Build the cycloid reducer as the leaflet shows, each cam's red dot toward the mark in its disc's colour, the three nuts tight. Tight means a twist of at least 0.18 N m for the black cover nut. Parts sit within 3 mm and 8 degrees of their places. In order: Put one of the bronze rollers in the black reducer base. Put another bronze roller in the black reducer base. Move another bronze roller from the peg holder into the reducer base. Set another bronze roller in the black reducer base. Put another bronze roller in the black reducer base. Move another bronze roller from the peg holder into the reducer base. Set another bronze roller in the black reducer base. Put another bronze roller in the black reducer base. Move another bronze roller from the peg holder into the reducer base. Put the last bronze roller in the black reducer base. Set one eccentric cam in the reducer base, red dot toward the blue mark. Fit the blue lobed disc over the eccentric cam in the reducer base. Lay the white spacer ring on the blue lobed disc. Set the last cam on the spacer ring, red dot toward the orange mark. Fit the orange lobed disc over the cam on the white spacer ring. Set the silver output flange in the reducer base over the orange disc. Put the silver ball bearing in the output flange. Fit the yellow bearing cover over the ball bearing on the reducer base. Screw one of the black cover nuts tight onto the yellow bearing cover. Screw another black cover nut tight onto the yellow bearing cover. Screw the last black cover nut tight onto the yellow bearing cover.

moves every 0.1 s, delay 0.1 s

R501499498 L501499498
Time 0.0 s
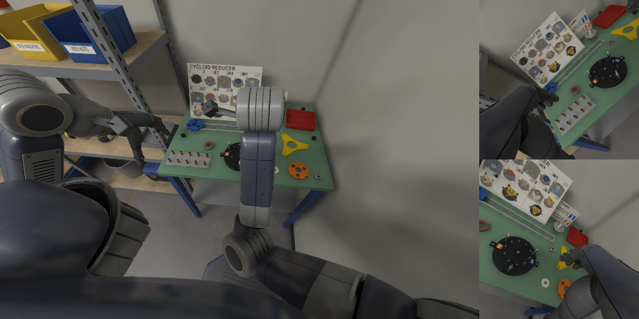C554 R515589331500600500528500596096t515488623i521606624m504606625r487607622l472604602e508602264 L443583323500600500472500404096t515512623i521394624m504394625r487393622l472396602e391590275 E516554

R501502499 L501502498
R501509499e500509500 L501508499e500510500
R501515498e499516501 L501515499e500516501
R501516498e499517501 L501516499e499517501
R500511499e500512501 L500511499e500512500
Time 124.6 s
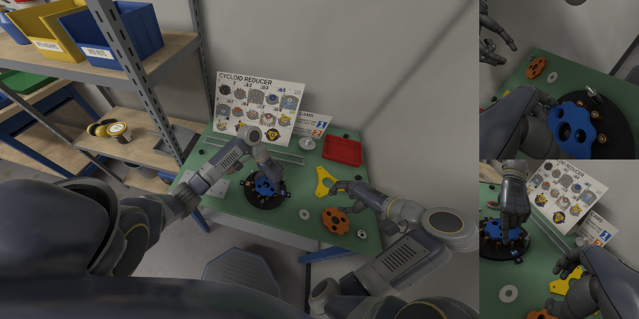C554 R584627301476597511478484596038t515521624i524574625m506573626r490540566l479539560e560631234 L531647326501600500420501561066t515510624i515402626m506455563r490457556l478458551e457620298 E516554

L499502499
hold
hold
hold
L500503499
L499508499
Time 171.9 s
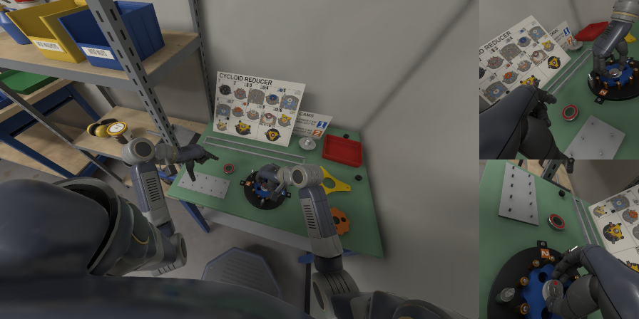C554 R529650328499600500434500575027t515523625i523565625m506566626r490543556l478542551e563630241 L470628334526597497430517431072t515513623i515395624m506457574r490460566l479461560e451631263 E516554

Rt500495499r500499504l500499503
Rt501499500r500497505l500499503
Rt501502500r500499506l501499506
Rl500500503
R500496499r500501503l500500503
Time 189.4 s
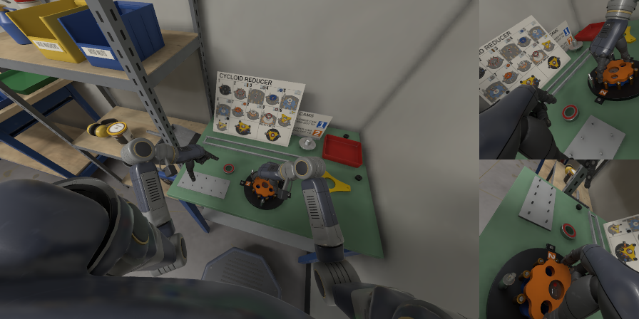C554 R528649327501600500418501557064t515493624i515599625m506545562r490543556l478542550e565629247 L469628334526597497430517431072t515513623i515395624m506457574r490460566l479461560e451631263 E516554

hold
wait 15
R500503499
R500505499
R500504499
hold
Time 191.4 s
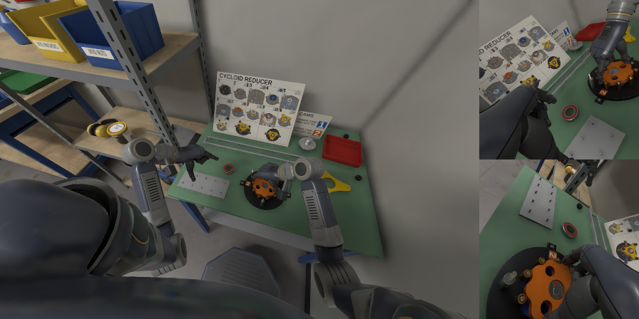C554 R528650327501600500418501557064t515493624i515599625m506545562r490543556l478542550e565629246 L469628334526597497430517431072t515513623i515395624m506457574r490460566l479461560e451631263 E516554

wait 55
Rt499518503i501482502
Rt500505501i500495501
Rt500499500i500501500
Rt501498500i500502500
Rt500498500i500503500
Rt500498499i500504499m500500501
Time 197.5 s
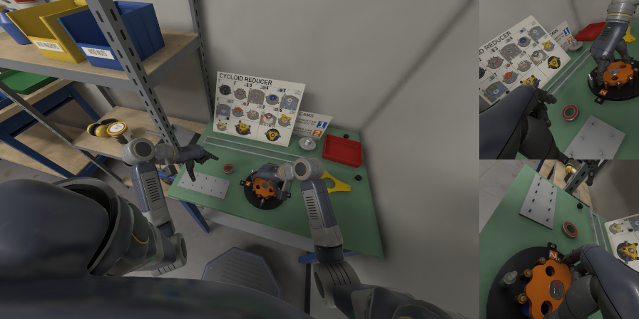C554 R528650327501600500418501557069t515490624i515602625m506545562r490543556l478542550e565629246 L469628334526597497430517431072t515513623i515395624m506457574r490460566l479461560e451631263 E516554

Ri500504499m500499505r500499502l500499501
Rm500499506r500498506l501498505
Rm500500506r500498504l501497505
Rm500500506r500499506l501498505
R501498499m500499505r500499505l500499504
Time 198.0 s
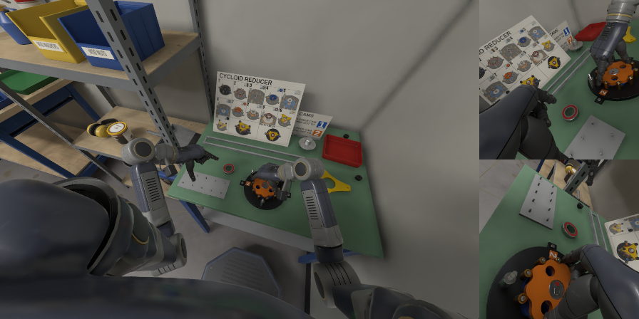C554 R528650327501600500418501557072t515488623i515606624m506544569r490541561l479539555e565629246 L469628334526597497430517431072t515513623i515395624m506457574r490460566l479461560e451631263 E516554

R501491499m500499504l500500503
R500483499r500500502
R500478499r500500501l500500501
R500476499
R500475499
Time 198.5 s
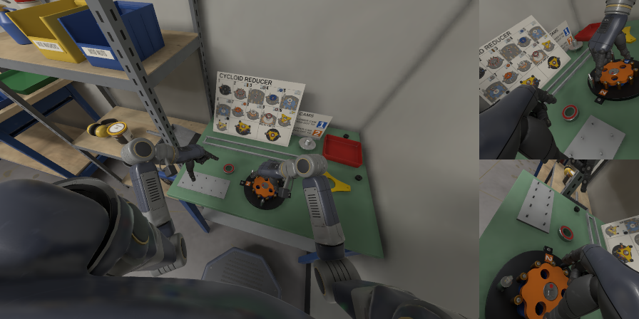C554 R528643327501600500418501557072t515488623i515606624m506543574r490540566l478539559e566628250 L469628334526597497430517431072t515513623i515395624m506457574r490460566l479461560e451631263 E516554

R500477499
R500486499
hold
hold
R501500499
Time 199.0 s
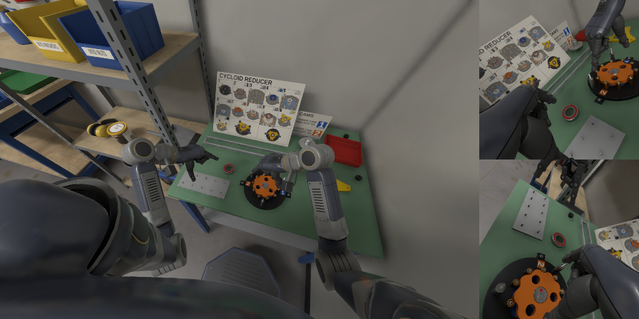C554 R528635327501600500418501557072t515488623i515606624m506543574r490540566l478539559e567627254 L469628334526597497430517431072t515513623i515395624m506457574r490460566l479461560e451631263 E516554

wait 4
Ri501500500m500500501
Ri504500500m499502515
Ri506501500m499514536
Ri507502500m500545546
Rm501558532
Rm501539513
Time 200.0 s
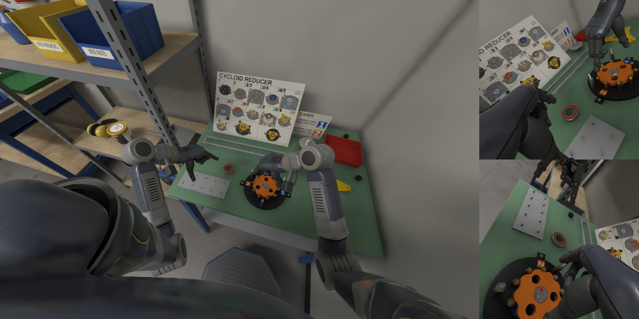C554 R528635327501600500418501557086t515488623i522604625m505572621r490540566l478539559e567627254 L469628334526597497430517431072t515513623i515395624m506457574r490460566l479461560e451631263 E516554

Rm501522501
hold
hold
hold
hold
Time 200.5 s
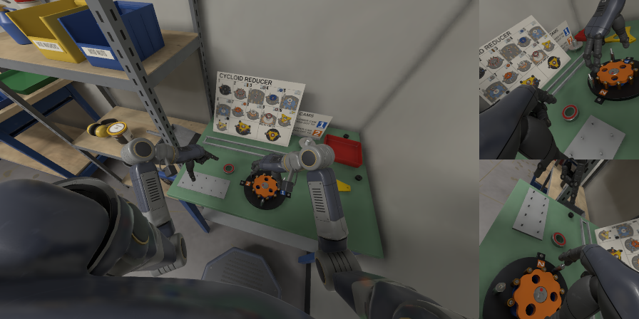C554 R528635327501600500418501557096t515488623i523606624m506606626r490540566l478539559e567627254 L469628334526597497430517431072t515513623i515395624m506457574r490460566l479461560e451631263 E516554

hold
R506493505500503500500t500506502i500497501m500498500
R514487512500506500500t500517502i500489501m500489500
R524487522500511500500i500489501m500489500
R531489530500515500500t500511500i501489500m500489500
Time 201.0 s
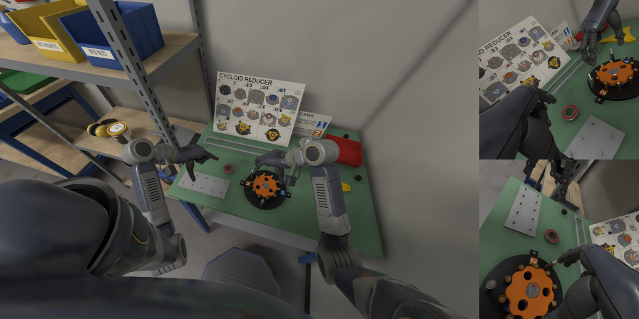C554 R533632331501600500422501562084t515499625i523597626m506599626r490540566l478539559e568626256 L470628334526597497430517431072t515513623i515395624m506457574r490460566l479461560e451631263 E516554

R535492533501517500500t500509500i501490500m500489500
R536494534501517500500t500512500i500490500m500489500
R536496534501517500500t500505500i500490500m500488500
R536498534500518500500t500502500i500496500m500495500
R536500533500518500500t500502500i500496500m500494500
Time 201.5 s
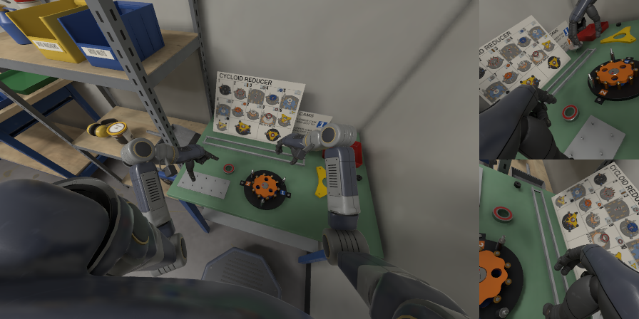C554 R554629352500600499449501586053t515513625i524581626m506581626r490540566l478539559e573619267 L469628334526597497430517431072t515513623i515395624m506457574r490460566l479461560e451631263 E516554

R536500534501517500500i500496500
R536501534501517499500t500503500
R536502534501518499500t500504499i500497499m500497499
R535504534501518500500t500501500i500500499m500500499
R535505533501517500500i500501500m500501500
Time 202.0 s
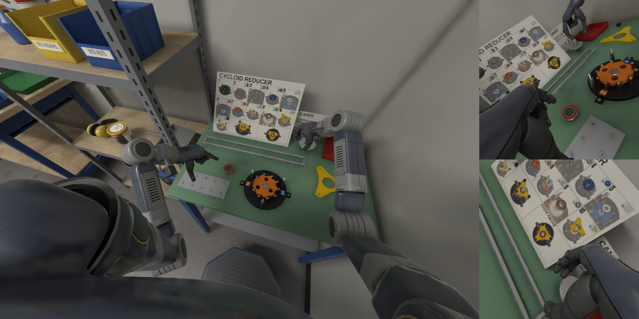C554 R572630370500600499477501597044t515517624i524576625m506576625r490540566l478539559e576613275 L469628334526597497430517431072t515513623i515395624m506457574r490460566l479461560e451631263 E516554

R535508533501517499500t500499500
R533511531501516499500
R525513524501512499500
R516513515501508499500
R507508507501505500500
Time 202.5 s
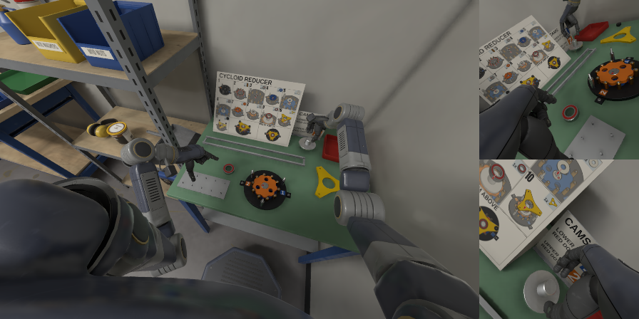C554 R589637386500600499505501600046t515516624i524578626m506578626r490540566l478539559e578601285 L469628334526597497430517431072t515513623i515395624m506457574r490460566l479461560e451631263 E516554

R502503501
R500500499501500499500
hold
hold
hold
hold
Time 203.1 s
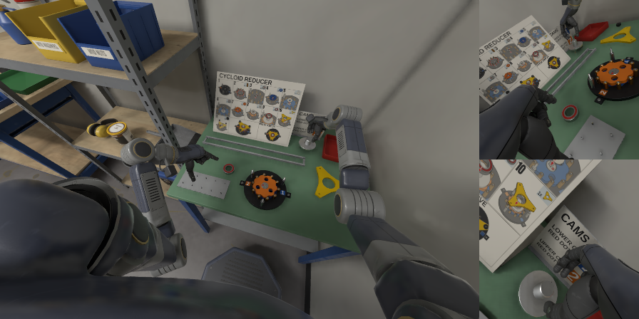C554 R590637387500600500507500600046t515516624i524578626m506578626r490540566l478539559e578601285 L469628334526597497430517431072t515513623i515395624m506457574r490460566l479461560e451631263 E516554

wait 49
R499500498
R498505499
R497510500
R497512499
R499512499
R500511499
